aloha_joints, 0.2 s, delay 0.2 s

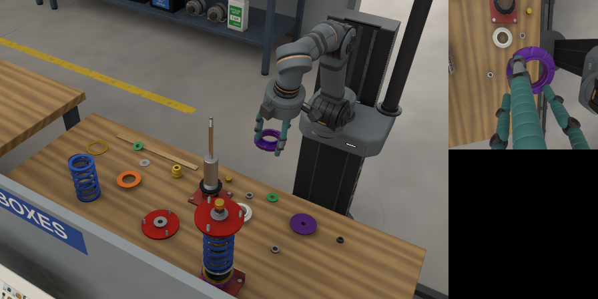R joints -9 16 9 80 -53 124 -3, 476 -57 355, -16 -15 -98, -72 -66 21, 71. Torso joints 665. Base. Camera 1413 295 1159, -67 -36 -65, -49 87 2
[-0.153, 0.274, 0.150, 1.390, -0.921, 2.161, -0.060, 0.55, 0.665, 0.000, 0.000, 0.000]

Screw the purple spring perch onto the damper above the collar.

[0.054, 0.219, 0.145, 1.238, -1.040, 2.275, -0.590, 0.52, 0.665, 0.000, 0.000, 0.000]
